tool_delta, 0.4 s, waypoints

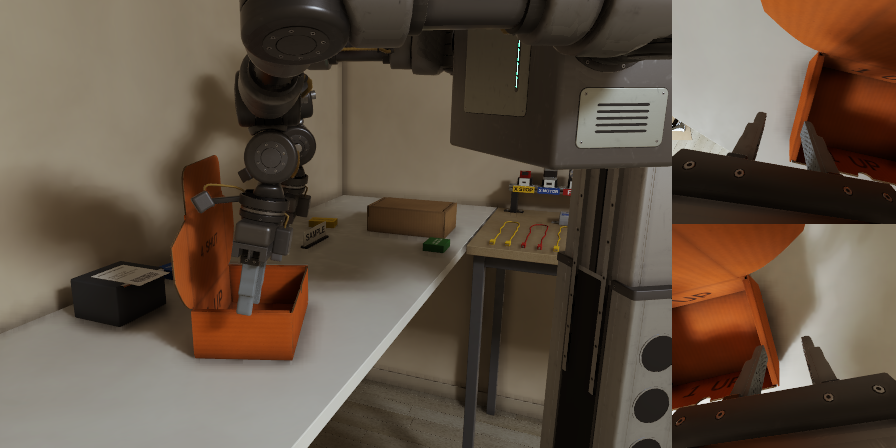R -111 288 987, -17 98 8, 6 -7 100, 44. L -125 285 719, -17 98 -7, 6 8 100, 44. Base. Camera 1191, 0 23 97, 100 0 0

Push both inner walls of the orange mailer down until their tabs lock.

R498501495499500500500 L499500495501500500500 B500500500
